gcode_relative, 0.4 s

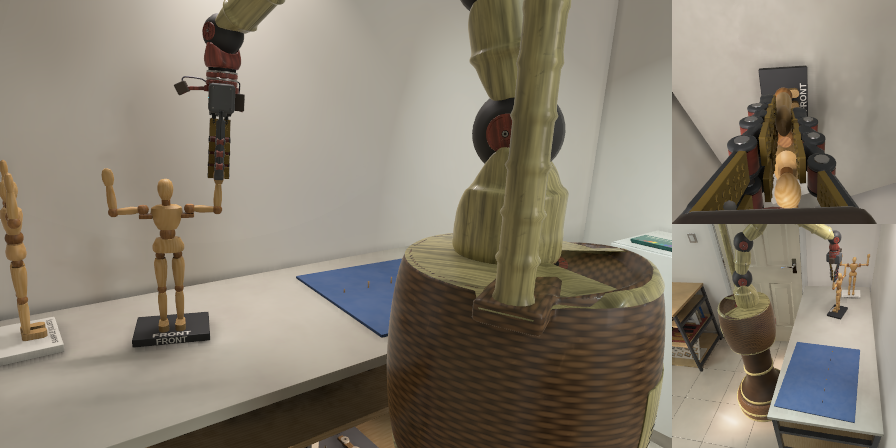R 646 3 1189, 4 5 -100, -73 68 1, 12. Base. Camera -144 776 1341, 52 -82 -24, -84 -54 3

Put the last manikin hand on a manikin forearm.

G91 G1 X0.4 Y-0.1 Z-0.7 A0.0 B0.0 C0.0 S26.3
